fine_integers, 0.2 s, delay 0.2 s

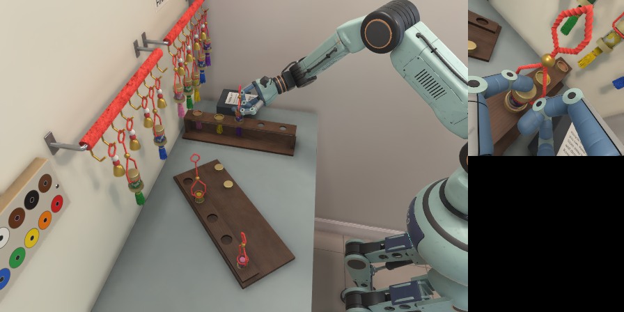R 627 -228 909, 83 45 -34, 49 -87 3, 34, tips 0 -26 131, -18 -11 95, -24 14 147. Base. Camera 419 679 1564, 16 -70 -69, -97 -23 0
62720,-22841,90854,-22865,-6222,-16217,3357,0,-2558,13136,-1774,-1068,9550,-2445,1379,14670,0,0,0

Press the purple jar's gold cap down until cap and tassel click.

62476,-22967,91707,-23069,-6530,-16191,3619,0,-2976,13463,-1778,-1073,9525,-2494,1399,14674,-2,-5,-2
